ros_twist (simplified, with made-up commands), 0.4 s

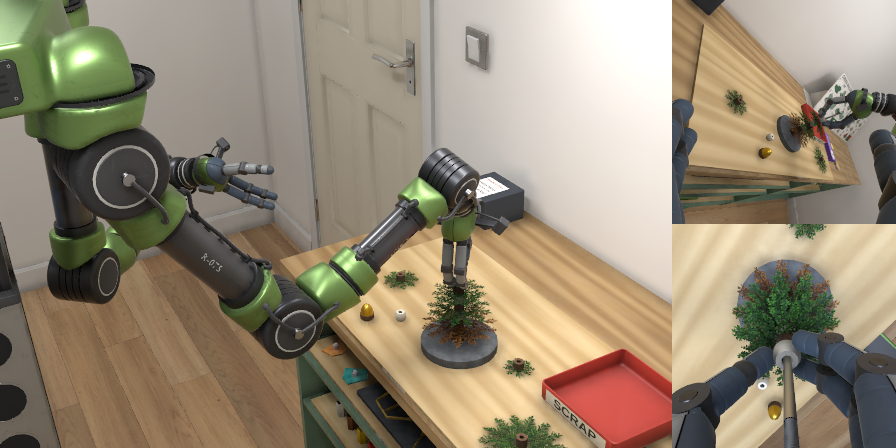R 653 -107 159, 0 -1 -100, -71 -70 0, 12, tips 0 -15 146, 12 15 147, -12 13 147. L 448 288 222, 81 -54 -22, -19 -60 77, 126, tips 0 75 145, 12 -74 147, -12 -74 147. Base. Camera -57 -1266 1005, 34 81 -48, 91 -41 -6

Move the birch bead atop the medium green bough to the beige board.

right_twist: {linear: {x: 0.000, y: 0.001, z: 0.034}, angular: {x: 0.00, y: 0.00, z: 0.00}}
right_gripper: {position: 0.000}
right_thumb: {thumb_x: 0.000, thumb_y: 0.012, thumb_z: -0.009}
right_index: {index_x: 0.000, index_y: -0.004, index_z: -0.006}
right_middle: {middle_x: 0.000, middle_y: -0.007, middle_z: -0.006}
left_twist: {linear: {x: 0.000, y: 0.000, z: 0.000}, angular: {x: 0.00, y: 0.00, z: 0.00}}
left_gripper: {position: 0.126}
left_thumb: {thumb_x: 0.000, thumb_y: 0.000, thumb_z: 0.000}
left_index: {index_x: 0.000, index_y: 0.000, index_z: 0.000}
left_middle: {middle_x: 0.000, middle_y: 0.000, middle_z: 0.000}
cmd_vel: {linear: {x: 0.000, y: 0.000}, angular: {z: 0.000}}
